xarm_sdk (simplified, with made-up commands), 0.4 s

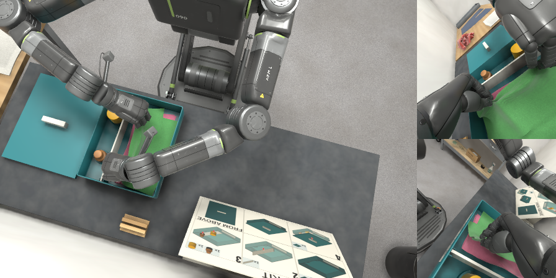R 394 -101 63, 0 0 -100, 1 100 0, 0, tips 14 41 125, 23 52 126, 3 50 126, -13 47 122, -27 49 109. L 566 -95 60, 0 0 -100, 1 100 0, 0, tips 14 -42 126, 23 -52 126, 4 -51 127, -12 -47 122, -27 -49 109. Base. Camera 649 187 982, -25 -6 -97, -26 96 0
right.set_servo_cartesian([394.2, -100.6, 62.9, 179.9, 0.1, 179.4])
right.set_gripper_position(0)
right.move_thumb(14.3, 40.7, 125.1)
right.move_index(22.7, 51.7, 126.1)
right.move_middle(3.5, 50.5, 125.6)
right.move_ring(-12.8, 47.5, 121.8)
right.move_little(-27.3, 49.1, 109.2)
left.set_servo_cartesian([565.6, -95.1, 59.6, 179.9, 0.0, 179.5])
left.set_gripper_position(0)
left.move_thumb(14.3, -41.9, 125.7)
left.move_index(23.0, -52.1, 126.3)
left.move_middle(3.5, -51.3, 127.1)
left.move_ring(-12.3, -46.6, 121.9)
left.move_little(-27.2, -49.1, 109.5)
base.move(0.0, 0.0, 0.0)

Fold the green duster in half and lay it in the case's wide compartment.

right.set_servo_cartesian([394.5, -94.5, 90.7, 179.9, 0.0, 179.3])
right.move_thumb(17.1, 61.3, 116.5)
right.move_index(20.2, 39.0, 120.9)
right.move_middle(3.8, 45.9, 123.0)
right.move_ring(-12.8, 47.4, 121.8)
right.move_little(-27.3, 49.3, 109.2)
left.set_servo_cartesian([565.5, -83.8, 77.5, 179.9, 0.1, 179.5])
left.set_gripper_position(2)
left.move_thumb(17.0, -64.9, 117.3)
left.move_index(20.2, -37.3, 120.3)
left.move_middle(4.5, -43.0, 123.1)
left.move_ring(-12.3, -46.5, 121.9)
left.move_little(-27.2, -49.0, 109.4)
